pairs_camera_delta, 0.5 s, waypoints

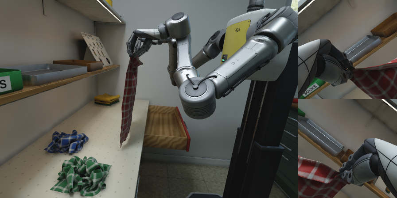R -69 -271 1006, -53 83 17, -84 -48 -25, 0, tips 17 44 134, 26 54 136, 5 53 136, -12 51 131. L -71 -198 734, -53 80 29, 84 54 2, 0, tips 18 -48 133, 28 -57 135, 7 -55 134, -11 -52 132. Base. Camera 1313, 7 -96 -26

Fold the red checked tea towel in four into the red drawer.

R: position x=-4 y=+1 z=-5 rotation rx=-0.2 ry=+0.2 rz=+0.1 thumb thumb_x=+5 thumb_y=+38 thumb_z=-21 index index_x=-8 index_y=-23 index_z=-12 middle middle_x=+0 middle_y=-13 middle_z=-7 ring ring_x=+0 ring_y=+0 ring_z=+0 | L: position x=-3 y=+3 z=-10 rotation rx=+0.0 ry=-0.5 rz=-0.2 grip=+1 thumb thumb_x=+4 thumb_y=-32 thumb_z=-18 index index_x=-8 index_y=+21 index_z=-10 middle middle_x=-1 middle_y=+10 middle_z=-5 ring ring_x=+0 ring_y=+0 ring_z=+0 | base forward=+0 left=+0 turn_left=+0.0
